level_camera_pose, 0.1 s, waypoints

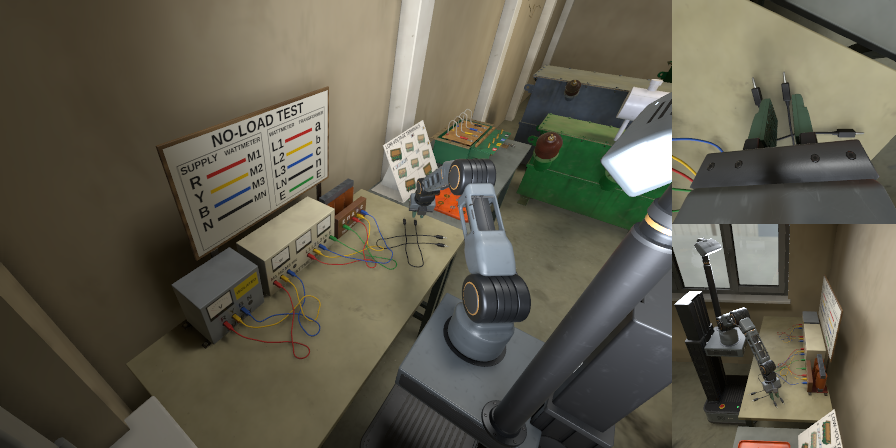R 359 803 1096, 3 92 38, 100 0 -10, 22. Base. Camera 872, 1 62 78, 100 -2 0
R590701524503592538600500490022 B500500500

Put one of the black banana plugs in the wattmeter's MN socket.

R590711524505593537599500485022
